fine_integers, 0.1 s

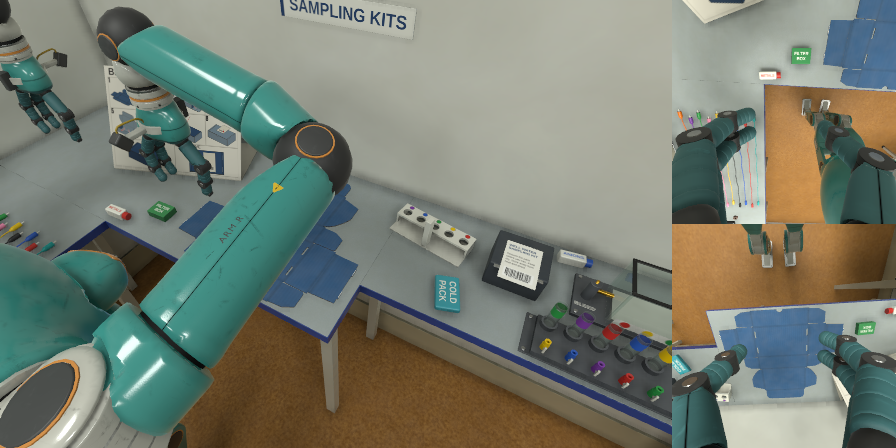R 371 27 309, 0 0 -100, 0 100 0, 80, tips 0 -51 146, 12 46 147, -12 46 147. L 365 378 308, 0 0 -100, 1 -100 0, 69, tips 0 47 146, 12 -39 147, -12 -39 147. Base. Camera 63 -462 724, 59 35 -72, 50 -87 -1
37090,2690,30926,-12,-31416,-8,7955,0,-5062,14595,1151,4605,14681,-1151,4601,14681,36498,37785,30794,31377,172,-22,6871,0,4655,14569,1152,-3926,14662,-1151,-3926,14662,0,0,0

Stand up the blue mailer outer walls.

37097,2634,30911,-9,-31418,-11,7131,0,-4661,14595,1151,4105,14681,-1152,4094,14681,36484,37754,30795,31379,169,-17,6050,0,4253,14569,1152,-3426,14662,-1151,-3426,14662,-7,8,0
